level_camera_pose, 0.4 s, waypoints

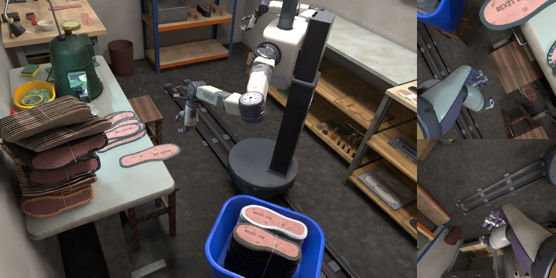R 290 821 2208, -72 31 62, 24 95 -20, 21, tips 15 29 124, 21 64 125, 3 65 125, -12 65 122, -28 67 109. L -86 965 1223, -53 73 43, -33 -64 69, 34, tips 15 -24 124, 21 -72 125, 4 -75 125, -12 -75 122, -28 -76 109. Base. Camera 1706, 4 65 76, 100 -6 0
R572705802428531562524595480021t500500500i500500500m500500500r500500500l500500500 L478741556447573543467436569034t500500500i500500500m500500500r500500500l500500500 B500500500

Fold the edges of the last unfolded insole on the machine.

Rm500499500 L483746548431571489430437534039t500504500i500498500
